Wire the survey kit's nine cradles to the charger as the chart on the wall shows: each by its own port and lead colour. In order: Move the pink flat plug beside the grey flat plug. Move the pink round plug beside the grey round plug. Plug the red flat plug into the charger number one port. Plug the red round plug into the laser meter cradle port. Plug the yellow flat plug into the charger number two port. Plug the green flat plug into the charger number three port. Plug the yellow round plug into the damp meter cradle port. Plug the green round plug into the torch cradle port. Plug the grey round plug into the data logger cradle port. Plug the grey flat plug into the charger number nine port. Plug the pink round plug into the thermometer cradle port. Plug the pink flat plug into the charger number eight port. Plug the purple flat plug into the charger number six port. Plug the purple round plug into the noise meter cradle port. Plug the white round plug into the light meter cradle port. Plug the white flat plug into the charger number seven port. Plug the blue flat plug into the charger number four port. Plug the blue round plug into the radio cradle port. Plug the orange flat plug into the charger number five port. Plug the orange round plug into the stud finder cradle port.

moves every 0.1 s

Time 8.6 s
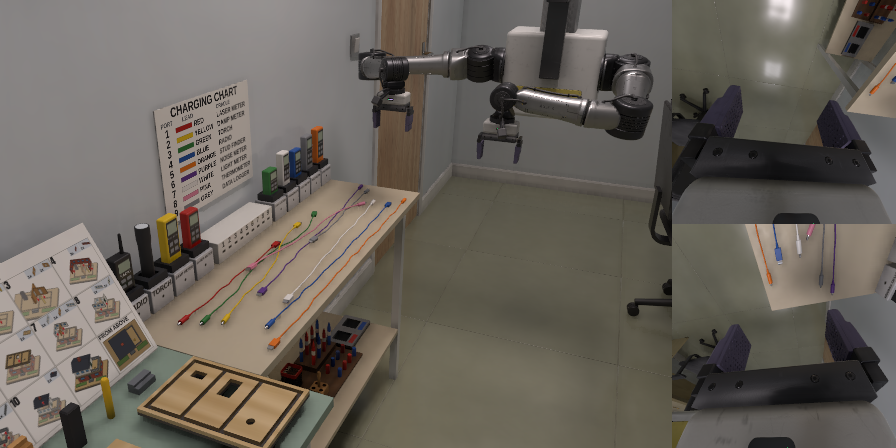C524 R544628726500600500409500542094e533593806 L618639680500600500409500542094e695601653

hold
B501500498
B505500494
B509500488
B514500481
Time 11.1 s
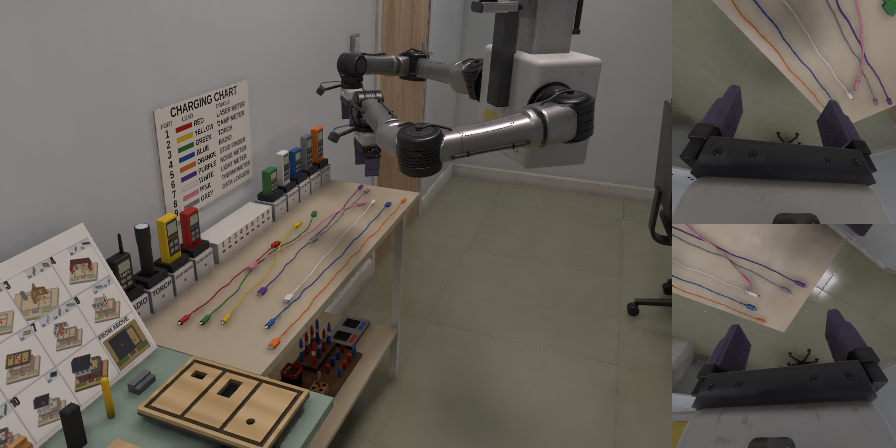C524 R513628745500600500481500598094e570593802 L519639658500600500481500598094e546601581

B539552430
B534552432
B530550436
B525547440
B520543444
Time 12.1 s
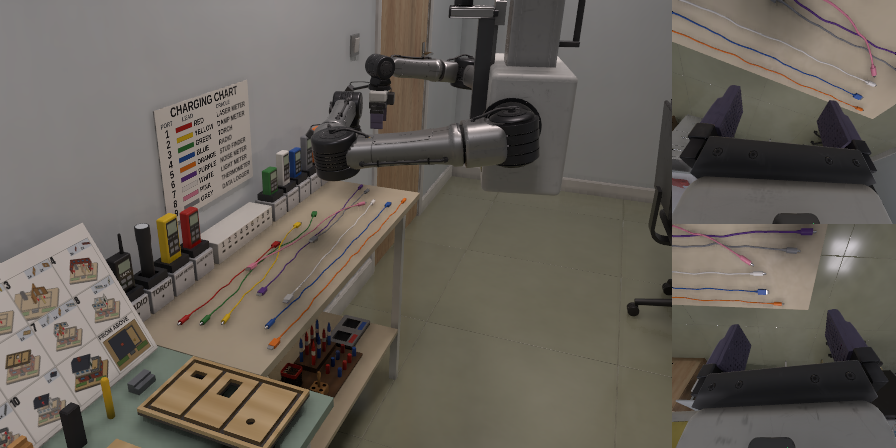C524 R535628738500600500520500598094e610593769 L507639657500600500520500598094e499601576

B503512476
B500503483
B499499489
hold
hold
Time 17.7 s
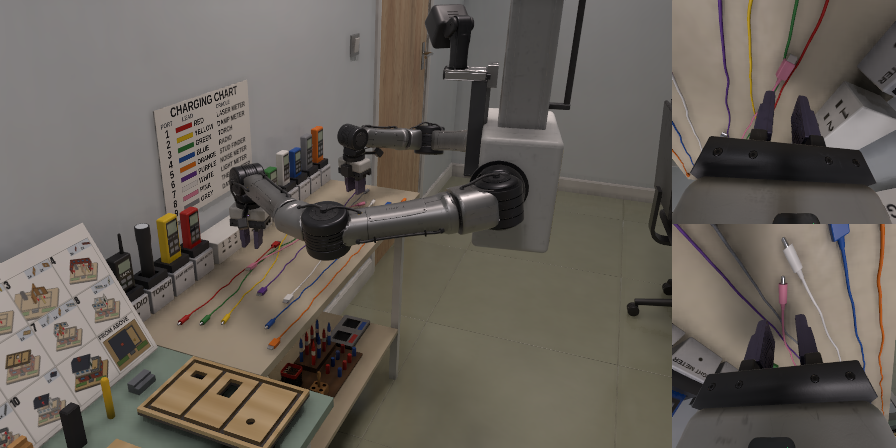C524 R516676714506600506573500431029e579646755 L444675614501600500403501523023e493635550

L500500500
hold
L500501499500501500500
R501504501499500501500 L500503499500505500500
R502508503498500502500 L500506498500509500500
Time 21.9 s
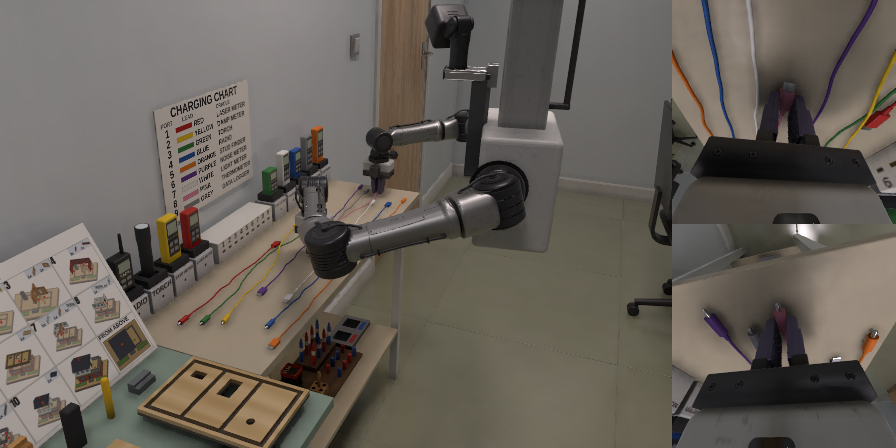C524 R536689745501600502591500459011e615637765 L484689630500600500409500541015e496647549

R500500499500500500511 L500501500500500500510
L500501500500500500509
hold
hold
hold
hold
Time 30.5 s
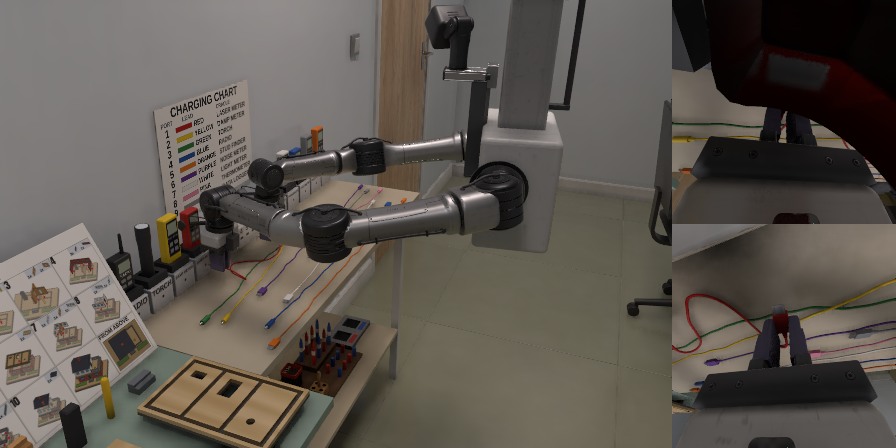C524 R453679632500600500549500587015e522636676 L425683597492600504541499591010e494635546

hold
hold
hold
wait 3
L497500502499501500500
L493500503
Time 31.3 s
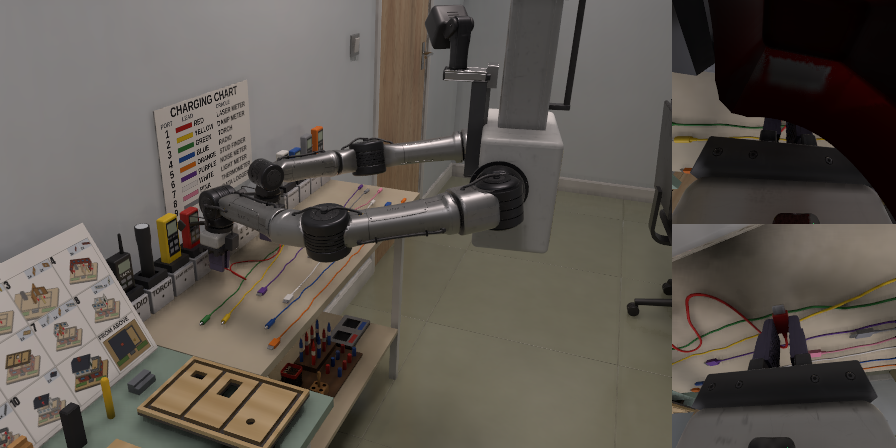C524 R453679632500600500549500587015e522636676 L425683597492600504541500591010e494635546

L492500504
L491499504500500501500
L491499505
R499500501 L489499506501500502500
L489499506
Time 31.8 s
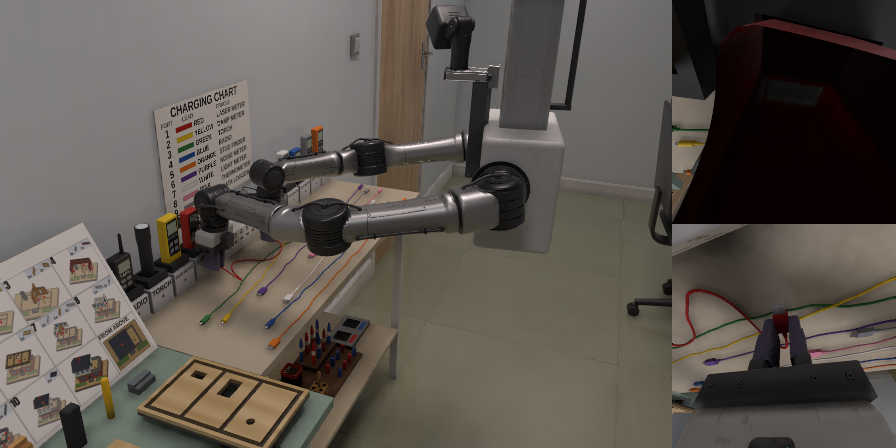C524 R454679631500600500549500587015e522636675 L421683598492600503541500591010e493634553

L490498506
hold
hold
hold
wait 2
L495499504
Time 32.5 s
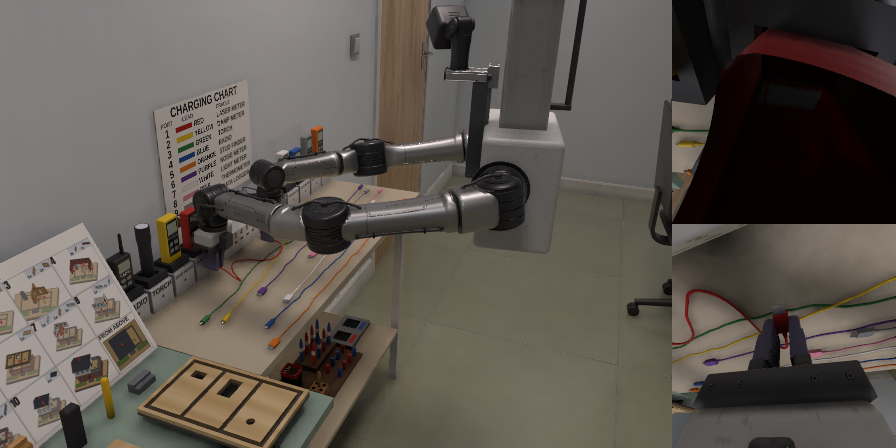C524 R454679631500600500549500587015e522636676 L421683598493600503541501591011e493634555

L497499503501500501500
L498499502
hold
hold
L499500501500500500500
hold
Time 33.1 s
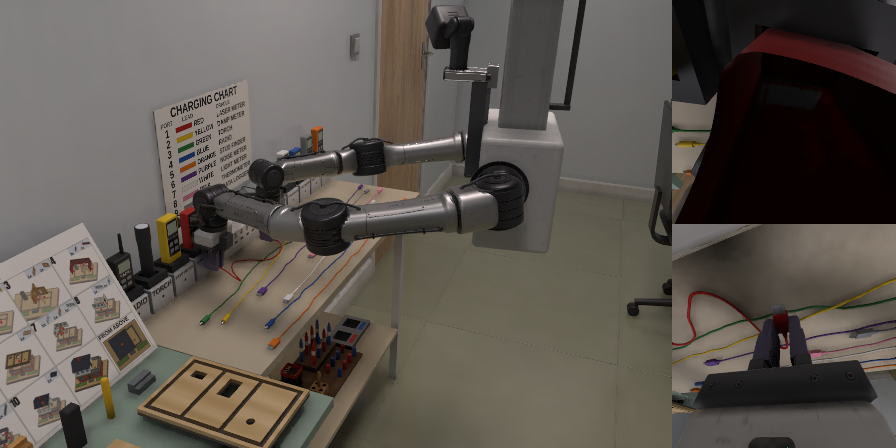C524 R453679632500600500549500587015e522636676 L421683598493600503541500591011e493635553

hold
hold
L500500500
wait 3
L500500500500500500513
hold
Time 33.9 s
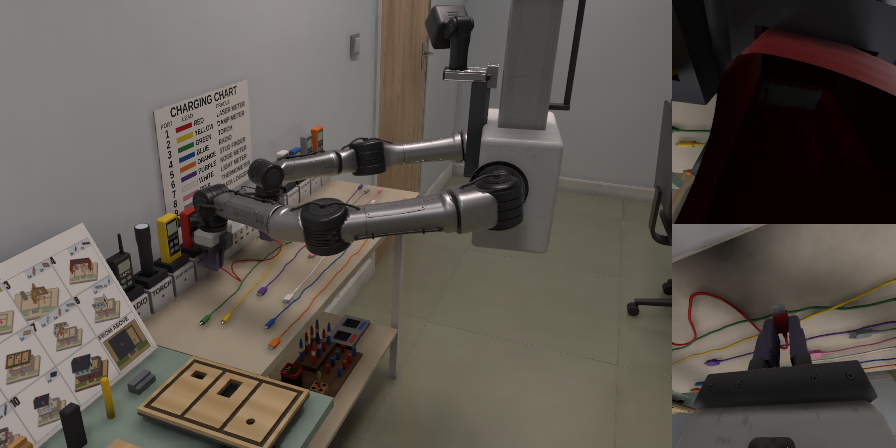C524 R453679632500600500549500587015e522636676 L421683598493600503541500591011e493635553

hold
hold
hold
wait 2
L501495500
L504486499501500501500
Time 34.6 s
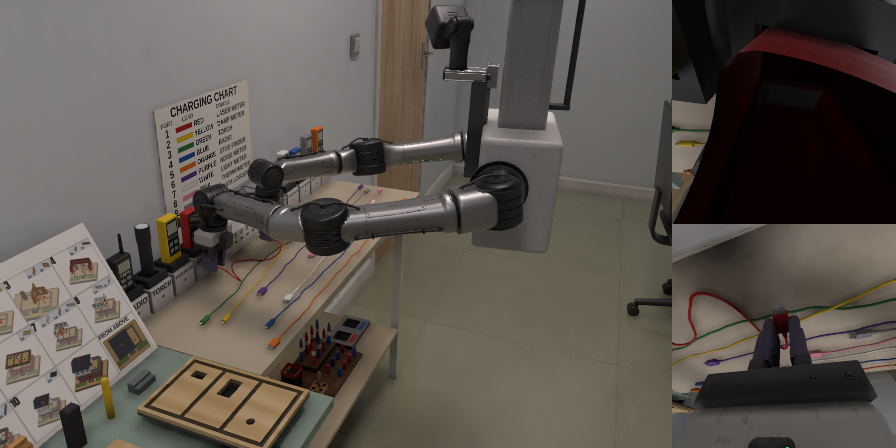C524 R453679632500600500549500587015e522636676 L421683598493600503541500591024e493634553

L508481493501496501500
L511481484500490500500
L512487477500481500500
L510494474500472500500
L509500471500467500500
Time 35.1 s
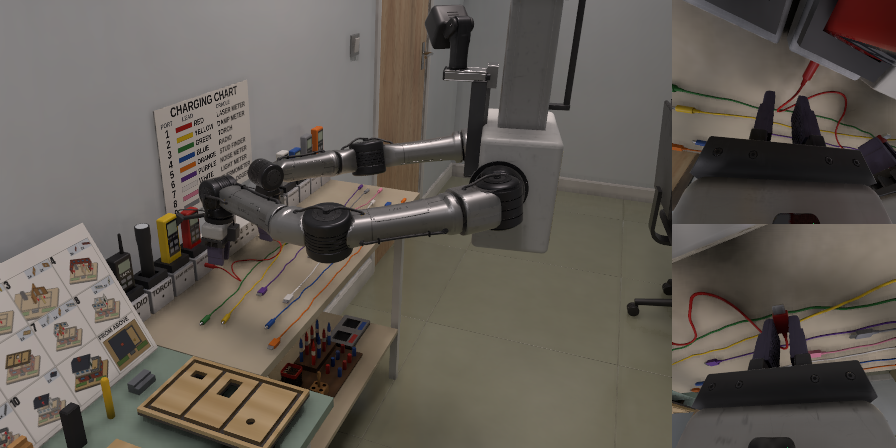C524 R453679632500600500549500587015e522636676 L426675590491600501515500599024e495632539

L509501470500466500500e507500473
L509500469500465500500e508498473
L509500469500466499500
L509501468500466499500
L509501468500466500500
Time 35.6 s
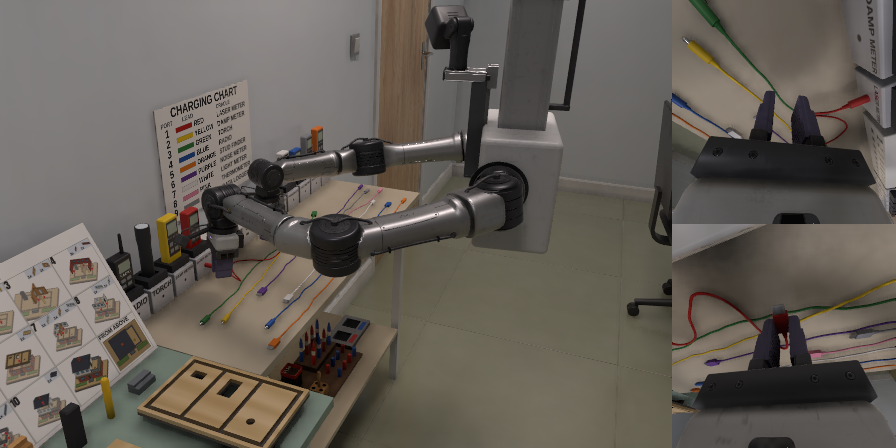C524 R453679632500600500549500587015e522636676 L430675575492600496459500591024e499633525

L509501469500466500500
L509501469500466500500
L509500470500467500500
L509500472500469500500e510498481
L507501477500474500500
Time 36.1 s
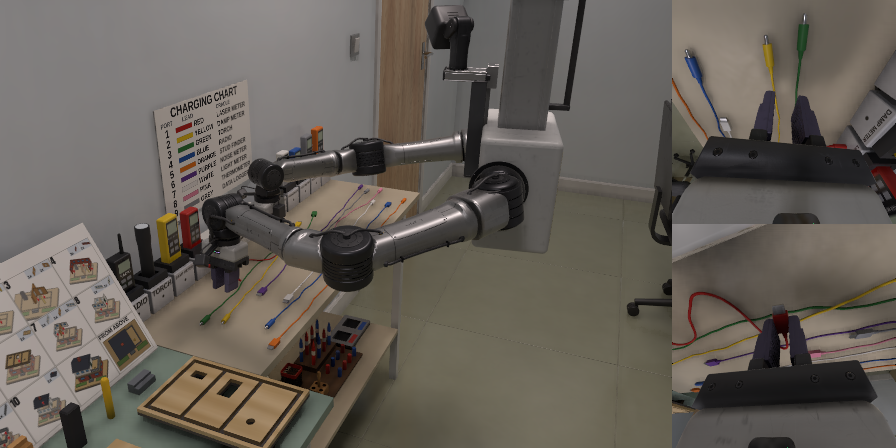C524 R453679632500600500549500587015e522636676 L436675557496600492411500545024e504634514

L505500484500482500500
L503500491500490500500
L501500497500496500500
hold
hold
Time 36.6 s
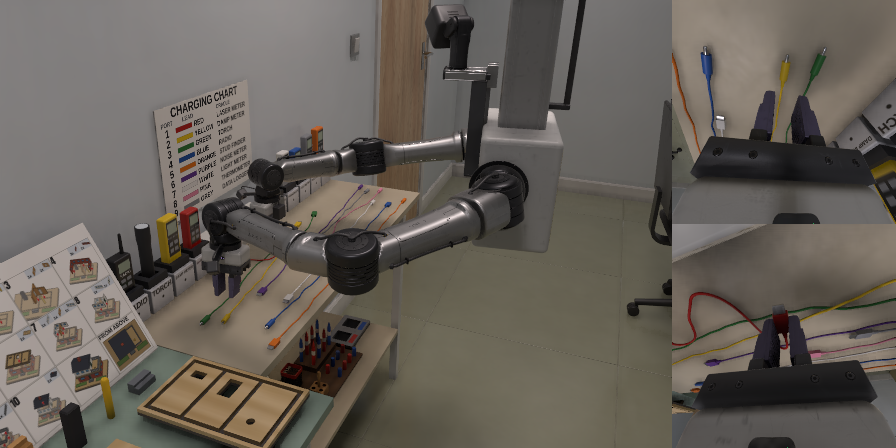C524 R453679632500600500549500587015e522636676 L437676552497600491404500528024e506634511

hold
R501500501 L499500502 B500500501
R501500504500501500500 L498500504500501500500 B500500503
R501500507 L498500507 B500500505
R501500509500501500500 L497500509500502500500 B500500508
R501500511500502500500 L496500512500502500500 B500500510
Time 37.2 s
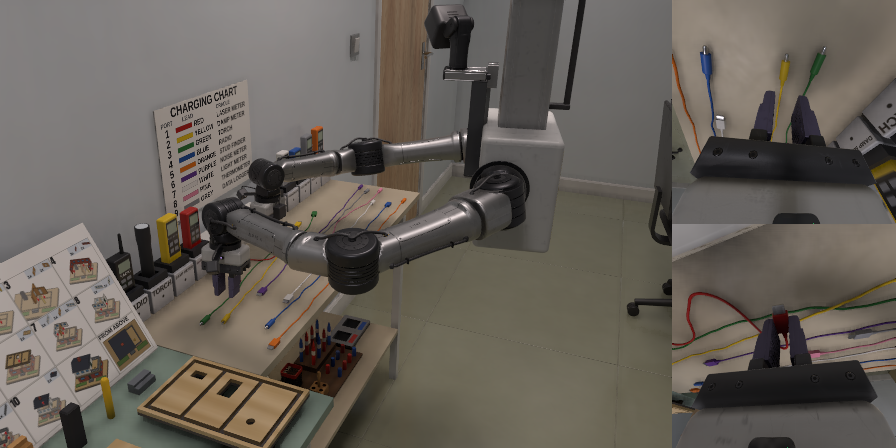C524 R453679632500600500549500587015e522636677 L437676552497600491404500529024e506634511

R501500512500503500500 L495500514500502500500 B500500512
R502500514500503500500 L494500517500503500500 B500500513
R502500517500503500500 L493500519500503500500 B500500515
R502500519500503500500 L493500521500503500500 B500500517
R503500521500504500500 L493500522500504500500 B500500518
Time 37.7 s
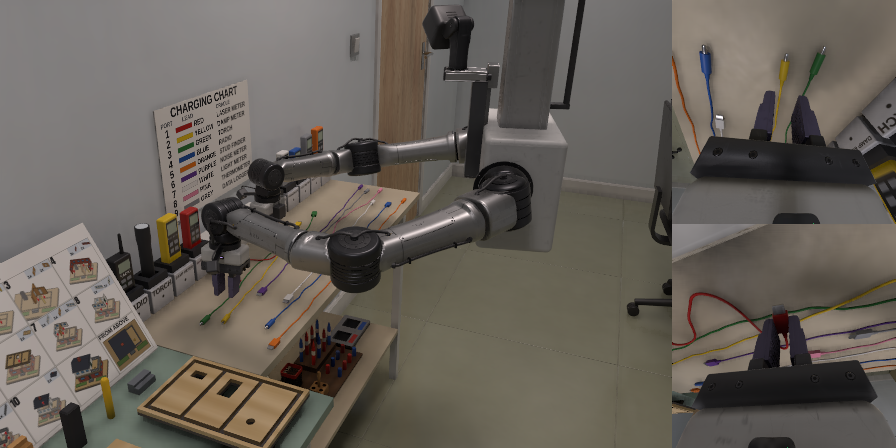C524 R453679632500600500549500587015e519638681 L437676553497600491404500528024e507634513

R503500522500504500500 L492500524500505500500 B500500520
R503500523500504500500 L492500525500504500500 B500500521
R503500523500504500500 L491500526500504500500 B500500522
R503500525500505500500 L490500527500505500500e489496523 B500500523
R503500526500505500500 L490500529500505500500 B500500524
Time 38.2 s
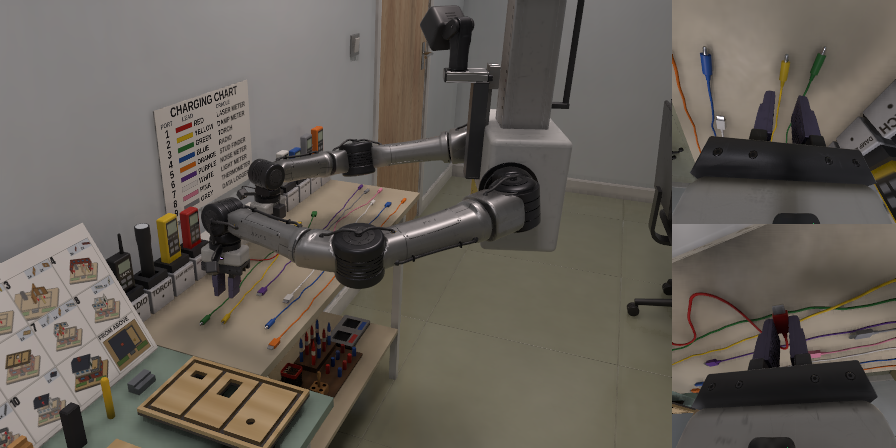C524 R453679632499600500549500587015e515640685 L437676552498600491404500529024e509634517

R503500526500505499500e505499525 L490499529500504500500 B500500524
R504500526500505499500 L491500530500505500500 B500500524
R504499526500505500500 L491500529500505500500 B500500524
R504500526500504500500 L490500529500505500500 B500500524
R503500526500504500500 L490499529500505500500 B500500524
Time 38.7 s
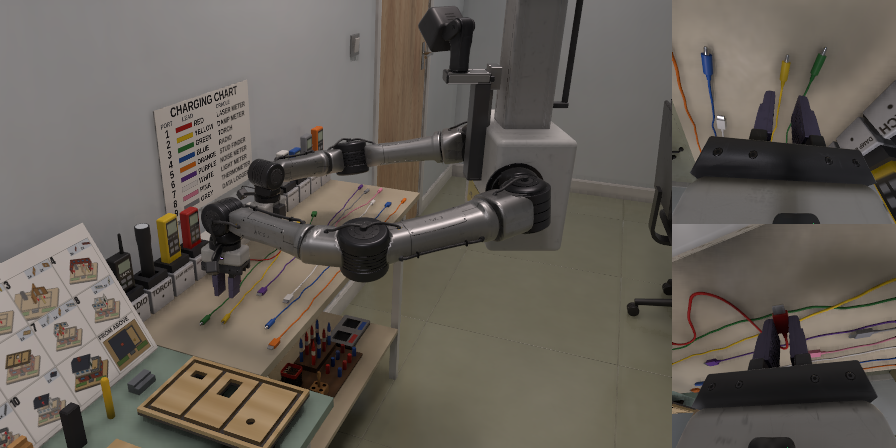C524 R453679632500600500549500587015e511640690 L437676552498600491404501529024e512633522

R503500525500505500500 L490499528500504501500 B500500523
R503500525500505500500 L491500527500504501500 B500500522
R503501524500504500500 L492501526500504500500 B500500522
R503500522500504500500 L492500525500504500500 B500500521
R503500520500504500500 L492500523500504500500 B500500519
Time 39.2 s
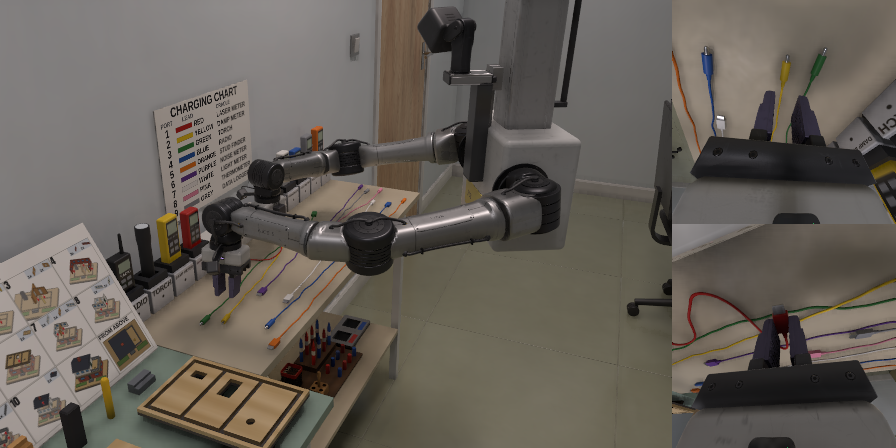C524 R453679632500600500549500587015e507642693 L437676552497600491404500528024e515632527

R502500519500503500500 L492500521500504500500 B500500518
R502500518500503500500 L493500519500503500500 B500500516
R502500516500503500500 L494500517500503500500 B500500515
R502500513500503500500 L495500515500503500500 B500500513
R501500512 L496500513 B500500511
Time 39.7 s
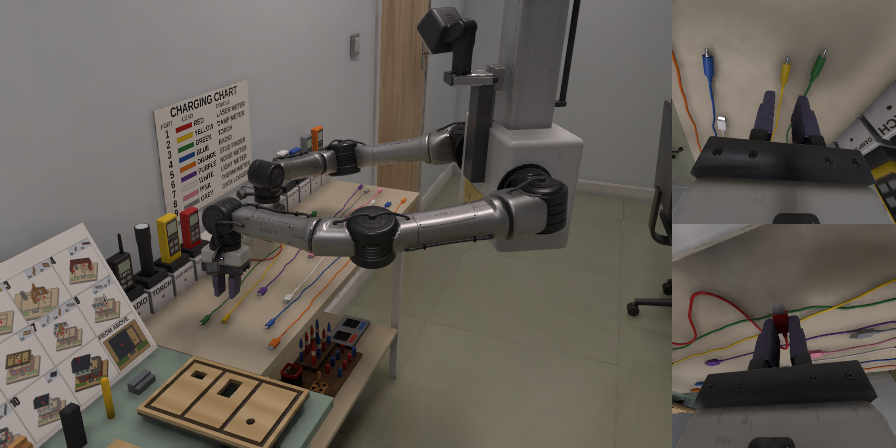C524 R453679631499600500549500587015e505643694 L437676552498600491404500528024e517631533

R501500509500501500500e502497509 L496500511500501500500 B500500508
R501500507500501500500 L497500508500501500500 B500500507
R501499505 L498499505 B500500505
R501500502500501499500 L499500502500501500500
L500500501
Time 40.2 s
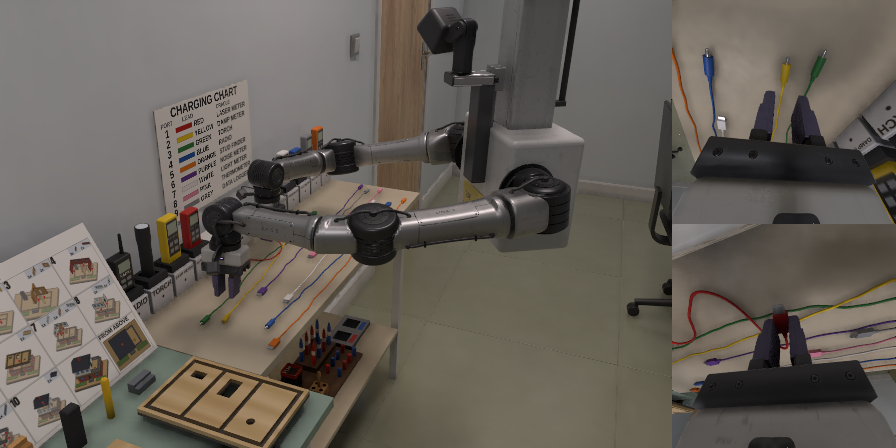C524 R453679631500600500548500587015e503642695 L437676551498600492404500528024e517631535

hold
hold
hold
hold
R495500494500499500500
R489501488500498500500
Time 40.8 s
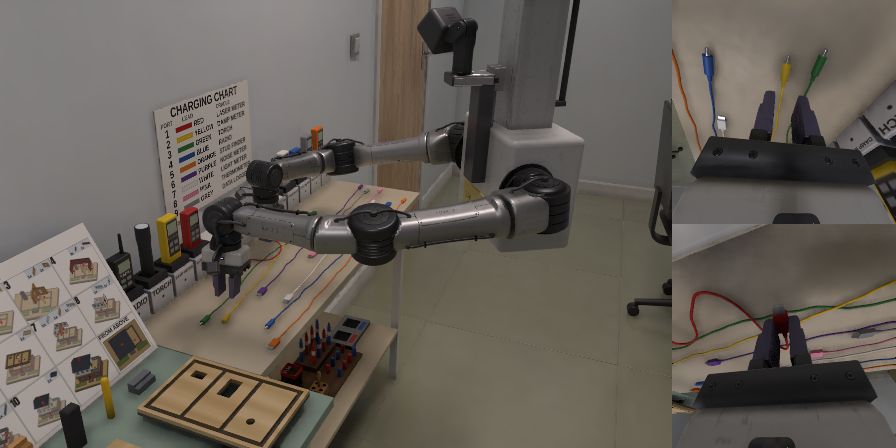C524 R453679631500600500548500588015e503642694 L437676552498600492404500528024e517631535

R480502477500497500500
R472503470500496500500
R468504468500495501500
R467505473500495501500
R473506486
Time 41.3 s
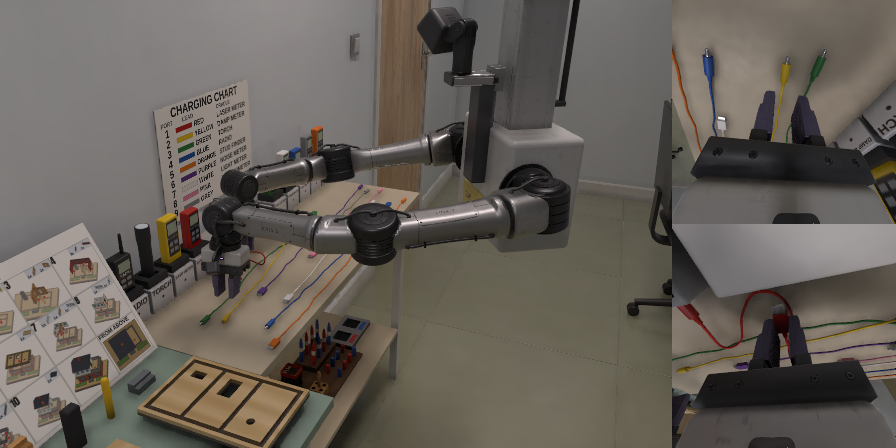C524 R437681616501600500541500591015e499639671 L437676551498600491404500528024e517631535

R481506497
R490504503
hold
hold
hold
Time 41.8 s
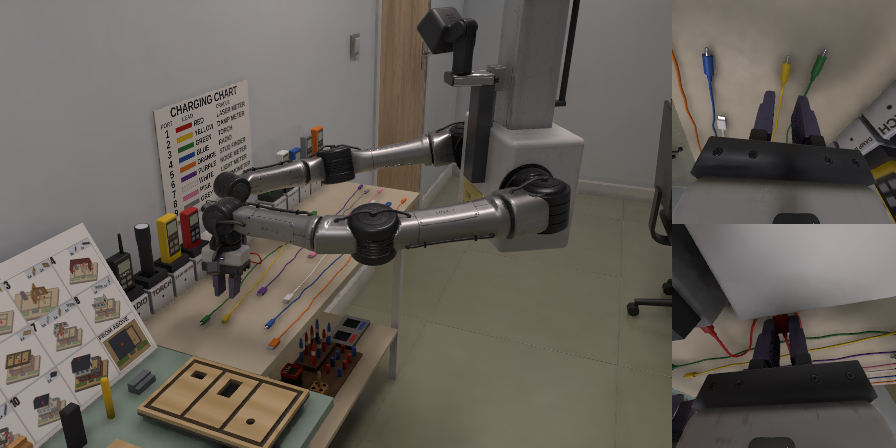C524 R433682617500600500541500591015e499638665 L437676552498600492404500528024e517631535

R496501500
R493501501501500500500
R492500502501500501500
R491499503
R490499505
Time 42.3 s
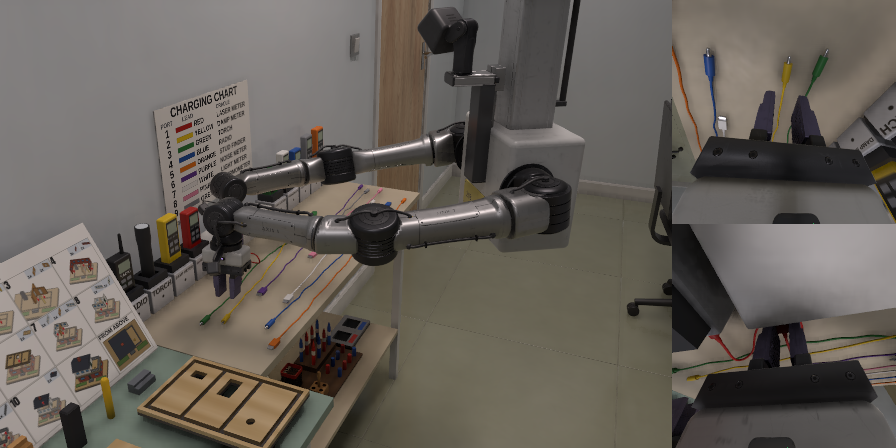C524 R431683617501600501541499591015e499636661 L438676552498600492404500528024e517631535

R486499506500500502500
R486498505
R488498505501500502500
R489498504
hold
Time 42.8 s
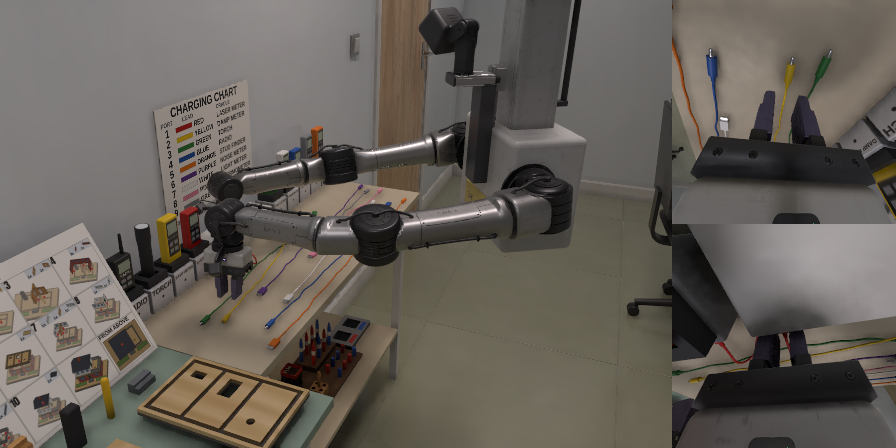C524 R429683618501600501541498591015e499635656 L438676551498600492404501528024e517631535

R489498504500500503500
R490498504
R493499502
R497500501500500502500
hold
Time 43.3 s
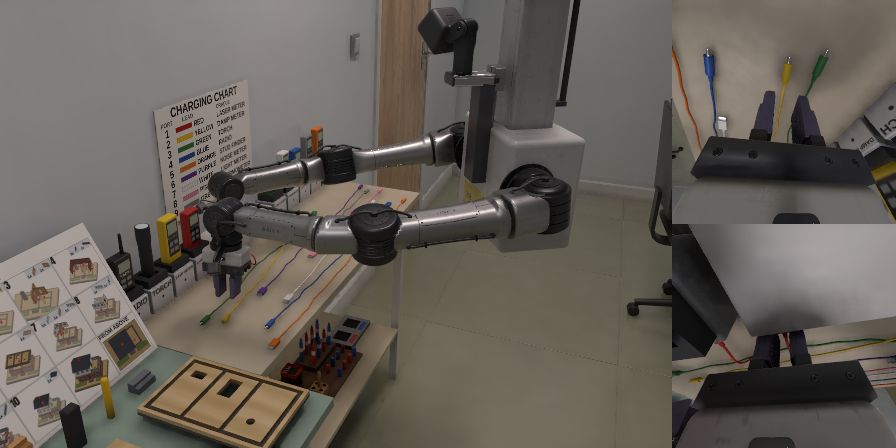C524 R429683618500600501541499591015e499636659 L437676552498600492404500528024e517631535

hold
hold
hold
R498499500500500500500
hold
hold
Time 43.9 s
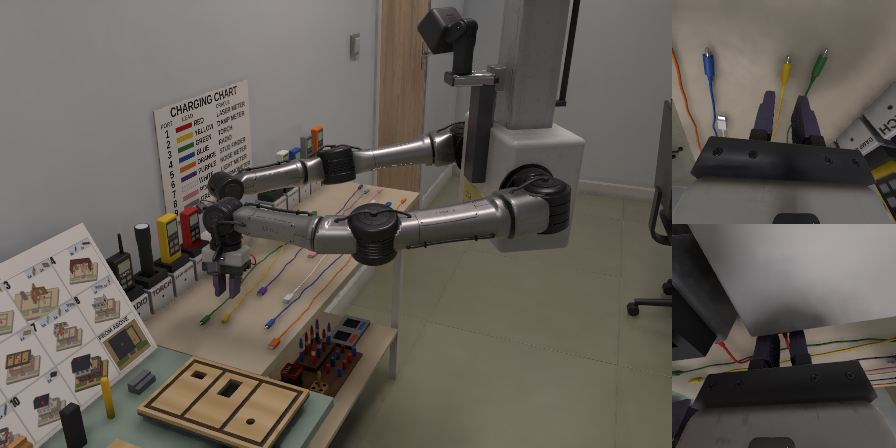C524 R429683618500600501541499591015e499636659 L437676552498600492404500528024e517631535

hold
R499500500500500500500
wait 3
R499500500500500500510
R499500500500500500507
hold
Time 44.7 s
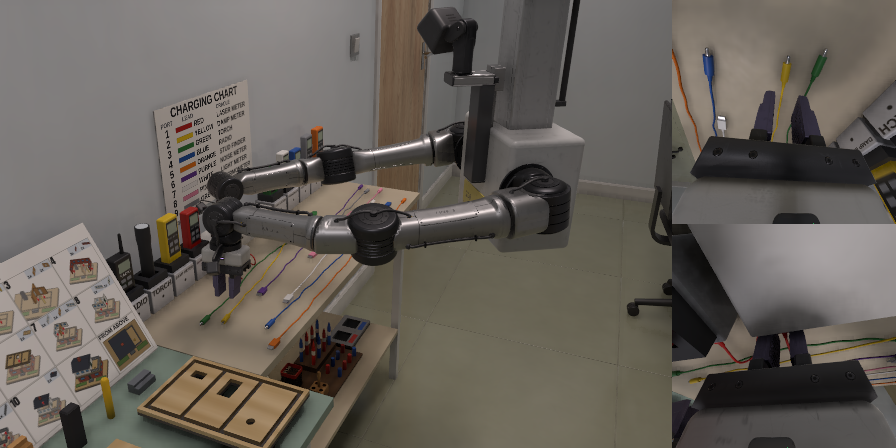C524 R429683618501600501541498591015e499636658 L437676552498600492404500528024e517631535

hold
hold
hold
hold
R502495499499500501500
R504488498
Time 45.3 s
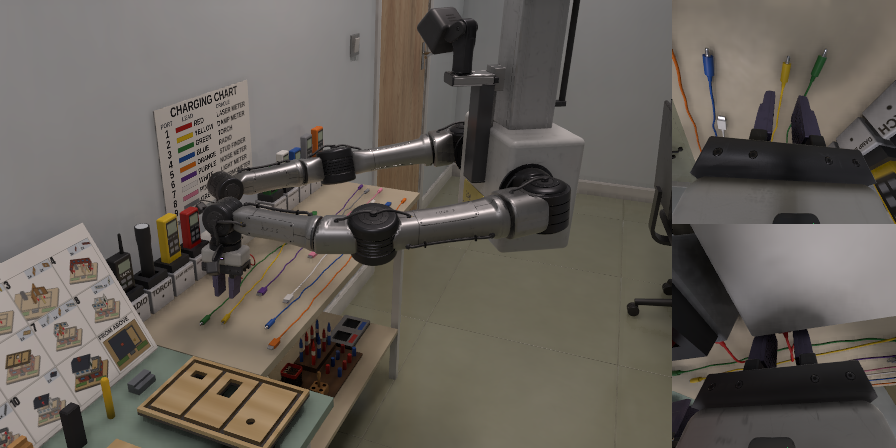C524 R429683618501600501541499591022e499636659 L437676552498600492404500528024e517631535

R510483501500504501500
R517481506500509500500
R523487515500517500500
R526494523500525499500
R528500529500531499500
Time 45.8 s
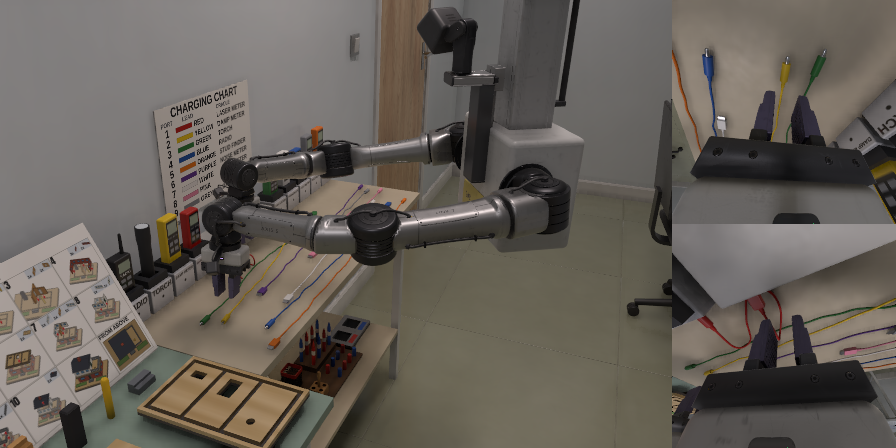C524 R437675621499600501557500582022e499638677 L437676552498600492404500528024e517631535

R528502531500533499500e510513548
R527501532500533500500e511511545
R526501532500532500500e513511542
R526502535499532499500e515510542
R526502539499533499500
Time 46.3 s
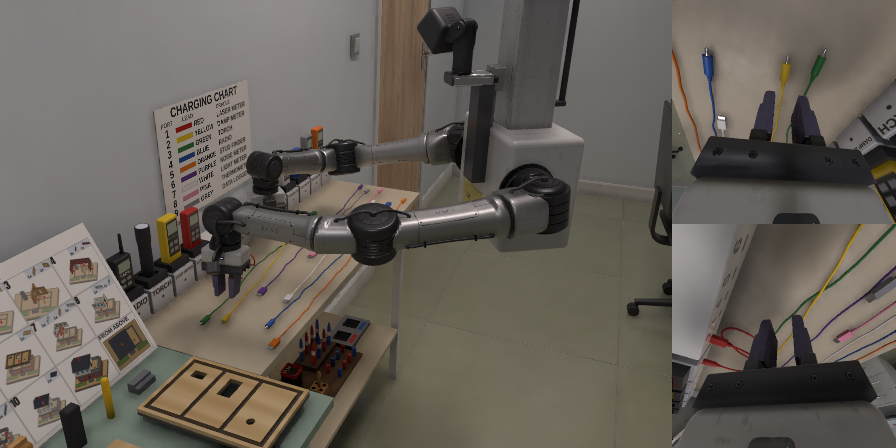C524 R453675640499600500595501531022e506644700 L437676552498600492404500528024e517631535

R525502546500533499500
R525502551500532499500
R523501552500531500500
R520501550500529500500
R515502541500524499500
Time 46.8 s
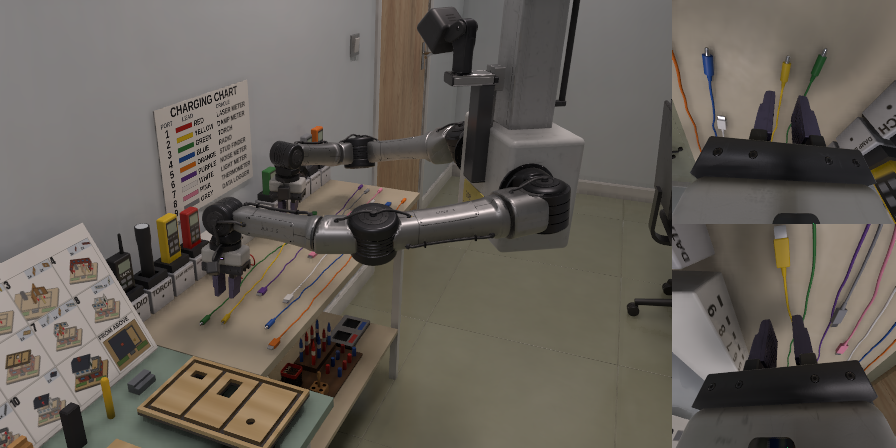C524 R466676665499600500597501474022e520647724 L437676552498600492404500528024e517631535

R510501528500516499500
R505500514500509500500
R502500505
hold
hold
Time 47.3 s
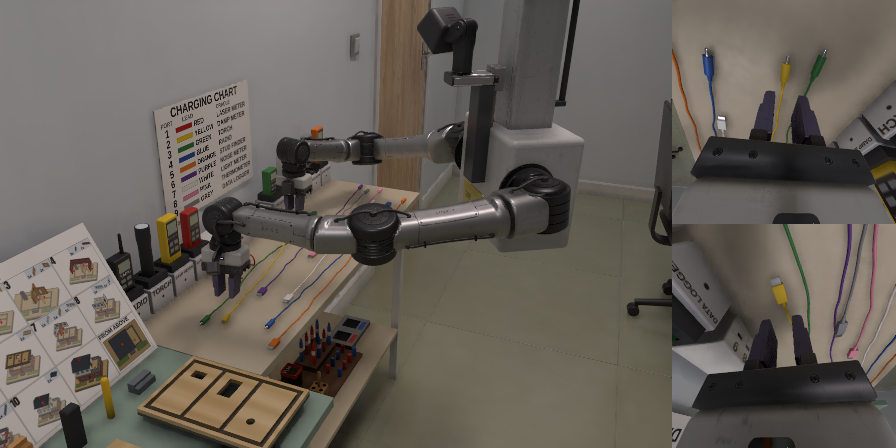C524 R469676673499600500591501459022e525647730 L437676552498600492404500528024e517631535

R500501501 L500501500
R500507502500497499500 L500507500
R501515504500494499500e504501504 L499515499500499500500
R502524505500491499500 L499523498500498500500
R503528506500490500500 L500528497
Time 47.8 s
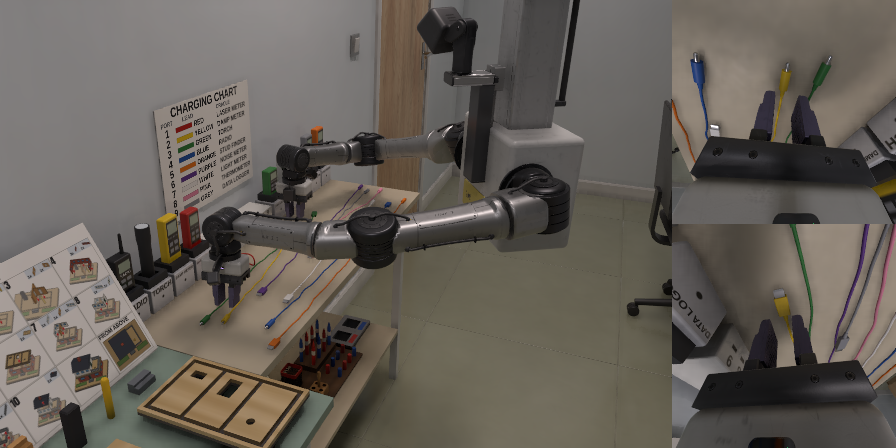C524 R469683675501600500595499468022e526648731 L437683551498600492404500527024e517634537

R502525503 L500525497500499500500
R501518501500498500500 L500518498
R499509499 L499509500
hold
R500500500
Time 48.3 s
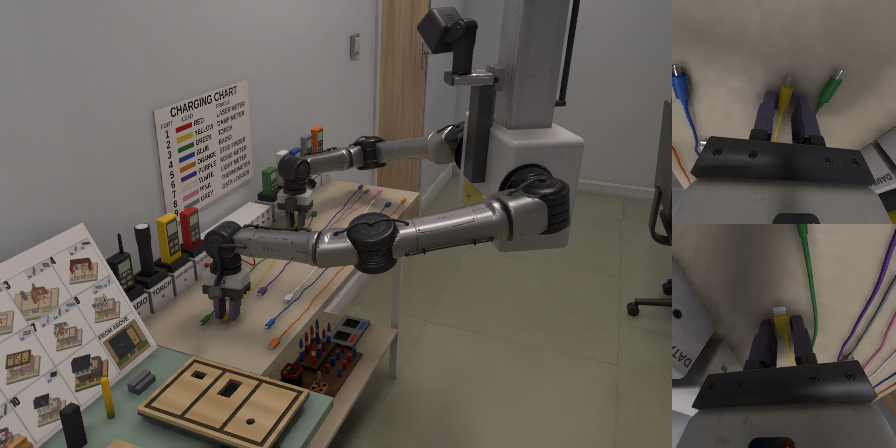C524 R469690675501600500596499472022e528651732 L436689551498600492403500526024e517638538

hold
hold
hold
R500500500500500500478 L500500499500500500476
hold
R500500500 L500500500
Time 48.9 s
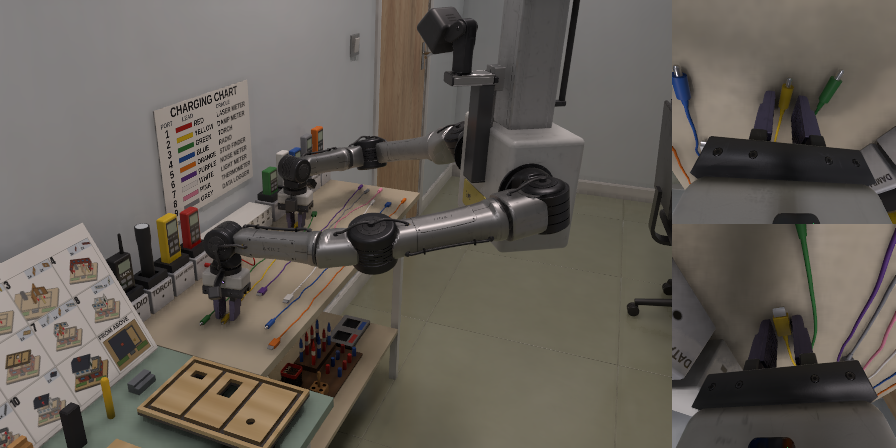C524 R469690675501600500596499472022e528651732 L437689550498600492403500526024e518638538

hold
hold
hold
hold
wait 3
R499491499 L501494501
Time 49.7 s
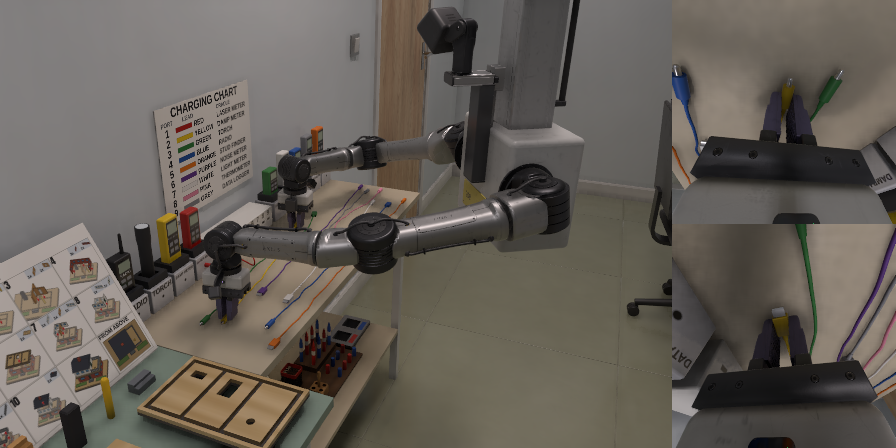C524 R469690676501600500596499472015e528651732 L437689550498600492403500526010e518638538

R498482496500499500500 L502487503
R495474489500496500500 L503479505500501500500
R492472483500491500500 L505475507500503500500
R490480476500481500500 L504481505500512500500
R489490471500472500500 L503492503500521500500
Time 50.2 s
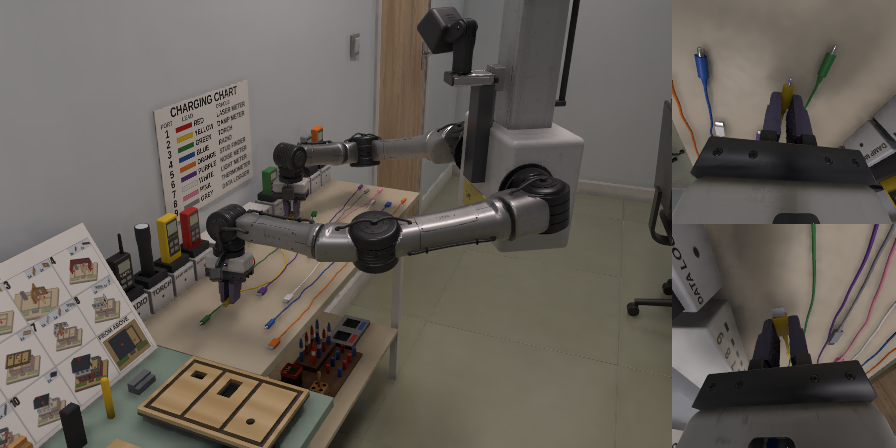C524 R466678669501600500599499486015e522647727 L438680553497600492406500534010e518634533

R488496467500468500500 L503497502500526500500
R486498465499468500500e480495472 L502498503500527500500e502497491
R484499464500467500500 L501498503500527500500
R482499464500467501500 L501498502500526500500
R480500458499467501500 L502499503501526500500
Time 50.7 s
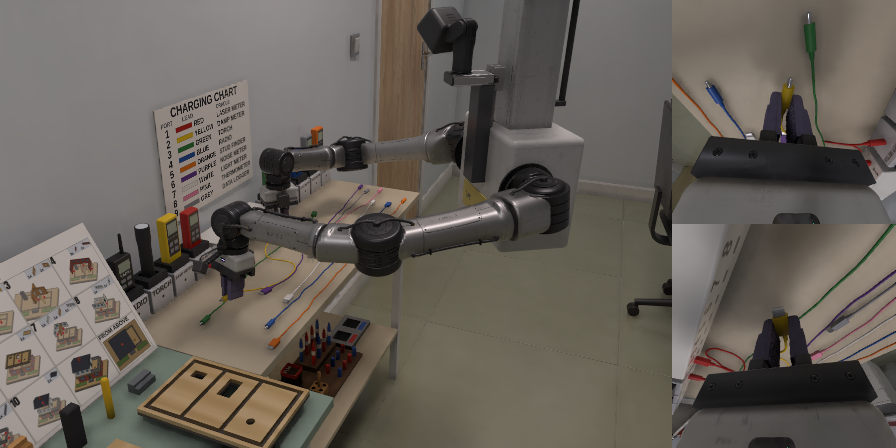C524 R459677652501600501592499540015e511645711 L439679554493600493430500571010e519634528

R476502452499467500500 L503500502500526500500
R472503449500467500500 L503500502500526500500
R470504449500468501500 L502499502500526500500
R470506459500473501500 L502499502500523500500
R472510474500480501500 L502500502500520500500
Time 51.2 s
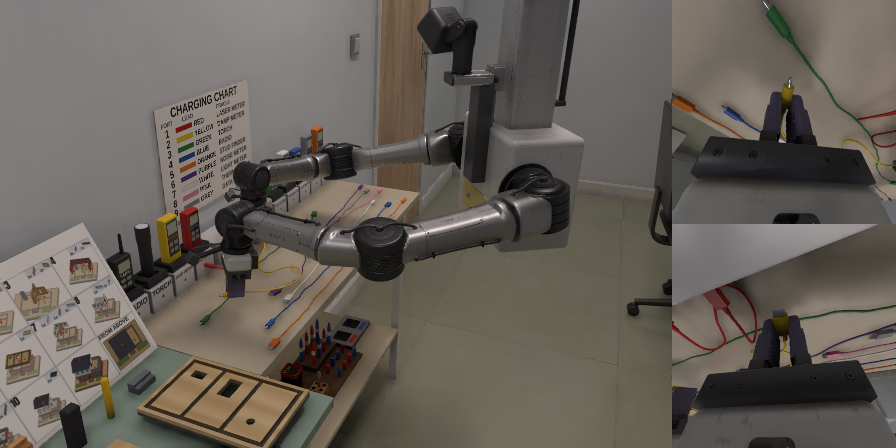C524 R443679625501600500550499587015e501642682 L441678556491600498474500597010e520635525

R477511490500489501500 L502501502500515500500
R482511501 L501501502500509500500
R490507504 L500500501500504500500
L500500501
hold
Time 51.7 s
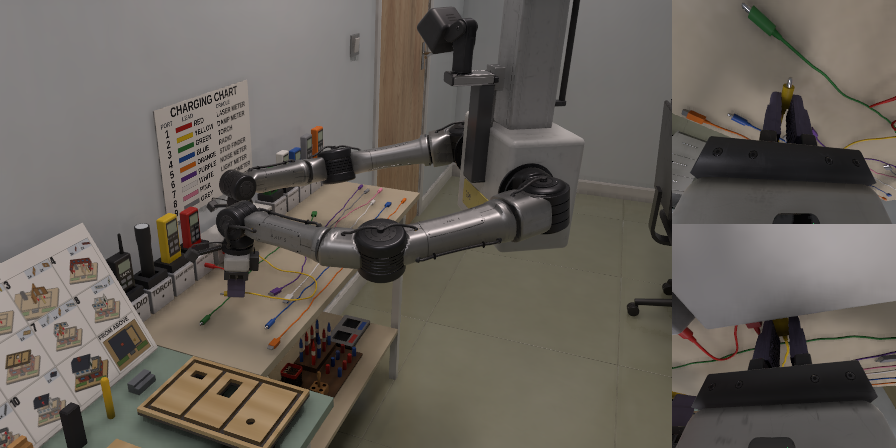C524 R436683623500600500541500591015e500641674 L441678556491600499490500599010e520635524

hold
R497500502
R494500504500501499500
R492500504
R491499504500500501500
